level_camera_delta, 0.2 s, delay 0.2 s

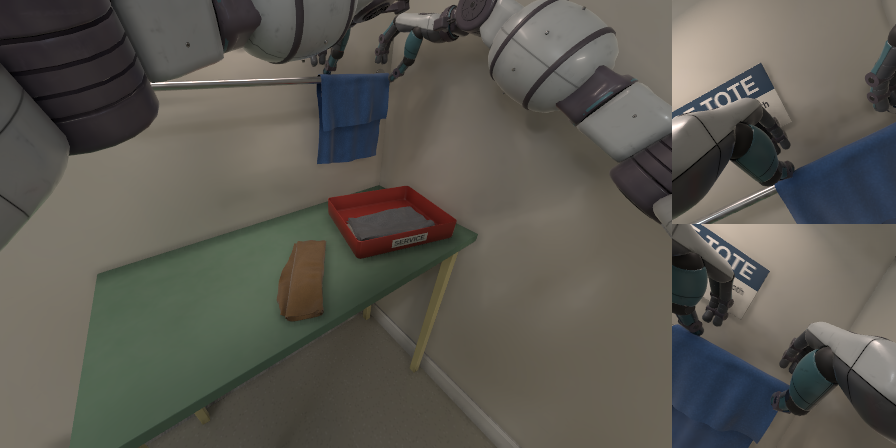R 146 8 833, -39 77 50, -44 -64 64, 46, tips 22 24 153, 30 91 155, 6 91 155. L -32 2 768, -22 81 54, 46 57 -67, 22, tips 21 -36 153, 30 -79 155, 6 -79 155. Base. Head -17 33. Camera 438, 0 54 84, 100 0 0

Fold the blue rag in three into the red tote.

R494515509501500500496t500503500i500497500m500497500 L501504500500500500507t500508501i500501500m500500500 B500500500
